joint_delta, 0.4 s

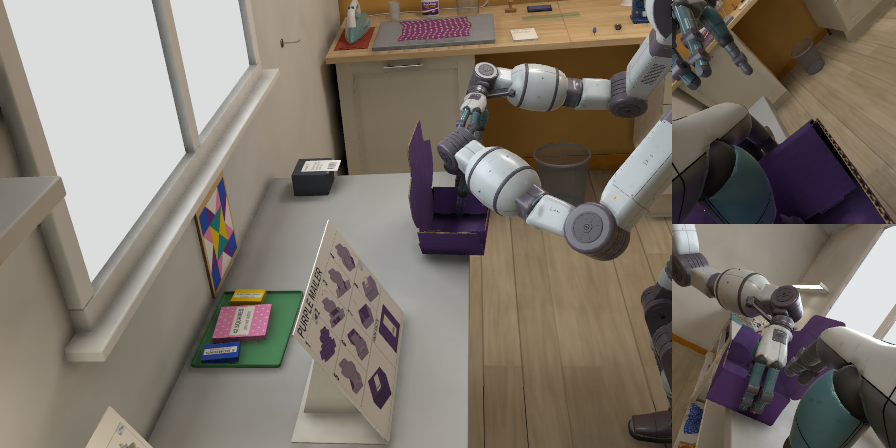R joints 19 38 2 97 104 -77 -70, 585 -294 950, 16 52 -84, 25 80 55, 119, tips 21 -14 152, 30 130 154, 6 130 154. L joints 48 17 -49 92 61 -72 -50, 617 -105 859, 14 -2 -99, 10 100 -1, 54, tips 22 -20 153, 30 -94 155, 6 -95 155. Torso joints 549. Base. Camera 580 1923 1941, 17 -86 -48, -98 -13 -11

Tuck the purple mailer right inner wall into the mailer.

Rt500500500i500499500m500500500 L490498512493527517475491t499500500i500510500m500508500 B500500500
